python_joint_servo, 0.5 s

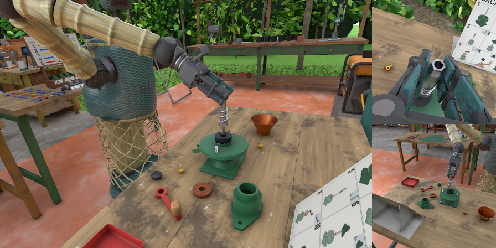R joints 141 40 36 113 -123 -31 -99, 861 -194 258, 80 19 -57, 23 -97 0, 22. Torso joints 504. Base. Camera 1207 -730 453, -63 66 -41, 74 66 -8
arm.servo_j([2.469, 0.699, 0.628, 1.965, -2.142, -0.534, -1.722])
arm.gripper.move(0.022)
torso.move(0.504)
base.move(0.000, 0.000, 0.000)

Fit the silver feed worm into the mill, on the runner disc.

arm.servo_j([2.414, 0.715, 0.646, 1.980, -2.237, -0.553, -1.659])
arm.gripper.move(0.012)
torso.move(0.505)
